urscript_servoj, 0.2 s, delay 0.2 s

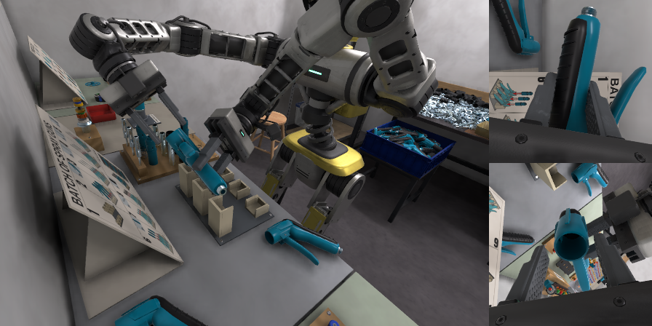R joints 98 15 -93 49 -39 91 -41, 512 -9 269, -37 60 -71, -87 4 49, 51. L joints 126 1 -134 118 -123 87 33, 488 96 221, 84 37 -40, 49 -18 86, 31. Torso joints 417. Base. Camera 672 426 497, -54 -63 -56, -80 60 8
servoj([1.7053, 0.2578, -1.6218, 0.8546, -0.6830, 1.5897, -0.7221]) # right
rq_move(137) # right
servoj([2.1957, 0.0140, -2.3320, 2.0579, -2.1423, 1.5188, 0.5753]) # left
rq_move(184) # left
set_torso([0.417])
set_base([0.000, 0.000, 0.0000])

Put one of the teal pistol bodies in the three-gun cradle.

servoj([1.6595, 0.2761, -1.6300, 0.9927, -0.7072, 1.4604, -0.6772]) # right
servoj([2.1960, 0.0139, -2.3315, 2.0584, -2.1424, 1.5197, 0.5763]) # left
rq_move(213) # left
set_base([0.000, 0.000, 0.0001])
